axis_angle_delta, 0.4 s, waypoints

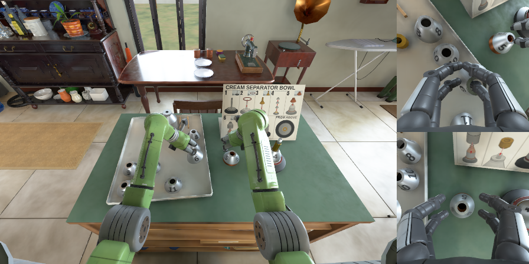R 597 -169 105, 38 4 -92, 11 -99 0, 63, tips 19 -40 146, 18 39 147, -18 39 147, -18 -39 147. L 593 32 92, 27 -44 -86, -59 -78 22, 0, tips 18 6 146, 18 -7 146, -18 -10 146, -18 9 145. Base. Camera 115 -1 693, 70 0 -72, 0 -100 0

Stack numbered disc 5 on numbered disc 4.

right position: 0.2 0.2 -1.3; rotation: 0.09 -0.98 -0.19 20.7; gripper: 10.8; thumb: 0.0 -2.3 0.0; index: 0.0 2.4 0.0; middle: 0.0 2.4 0.0; ring: 0.0 -2.4 0.0
left position: 0.0 0.0 0.0; thumb: 0.0 -0.2 -0.2; index: 0.0 0.3 -0.1; middle: 0.0 0.2 -0.1; ring: 0.0 -0.2 -0.1
base: 0.0 0.0 0.0
